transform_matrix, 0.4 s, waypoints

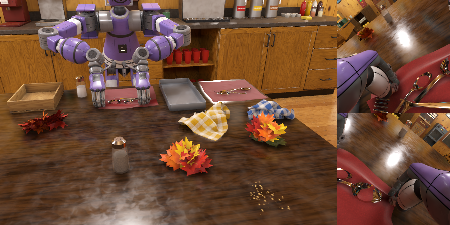R 634 -114 764, 5 0 -100, 100 0 5, 0, tips 15 44 122, 21 56 125, 4 55 124, -13 52 122. L 643 63 763, 5 0 -100, -100 0 -5, 0, tips 15 -46 121, 21 -54 124, 4 -54 124, -12 -52 122. Base. Camera 1770 -12 1258, -88 16 -44, 18 98 0
right matrix: 0.000 0.999 0.053 0.634 1.000 0.000 0.003 -0.114 0.003 0.053 -0.999 0.764; gripper: 0.000; thumb: 0.015 0.044 0.122; index: 0.021 0.056 0.125; middle: 0.004 0.055 0.124; ring: -0.013 0.052 0.122
left matrix: 0.000 -0.999 0.053 0.643 -1.000 0.000 -0.003 0.063 0.003 -0.053 -0.999 0.763; gripper: 0.000; thumb: 0.015 -0.046 0.121; index: 0.021 -0.054 0.124; middle: 0.004 -0.054 0.124; ring: -0.012 -0.052 0.122
base: 0.000 0.000 0.000

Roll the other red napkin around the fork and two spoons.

right matrix: -0.001 0.999 0.050 0.635 1.000 0.001 0.001 -0.114 0.001 0.050 -0.999 0.772; thumb: 0.017 0.058 0.116; index: 0.021 0.046 0.121; middle: 0.004 0.052 0.122; ring: -0.013 0.053 0.122
left matrix: 0.000 -0.999 0.048 0.643 -1.000 0.000 -0.001 0.063 0.001 -0.048 -0.999 0.770; thumb: 0.017 -0.057 0.116; index: 0.020 -0.045 0.121; middle: 0.004 -0.053 0.123
